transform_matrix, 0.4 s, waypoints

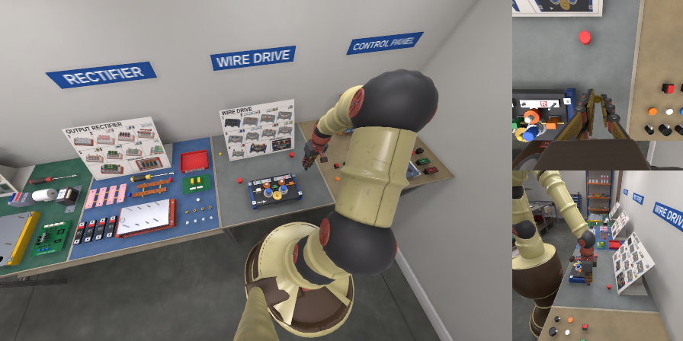R 461 -210 953, 1 -1 -100, 4 -100 1, 12. Base. Camera 41 173 1730, 50 -12 -86, -23 -97 0
matrix: 0.999 0.042 0.005 0.461 0.042 -0.999 -0.011 -0.210 0.005 0.011 -1.000 0.953; gripper: 0.012
base: 0.000 0.000 0.000

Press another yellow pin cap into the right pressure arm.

matrix: 0.989 0.146 0.001 0.442 0.146 -0.989 -0.005 -0.065 0.000 0.005 -1.000 0.973; gripper: 0.007
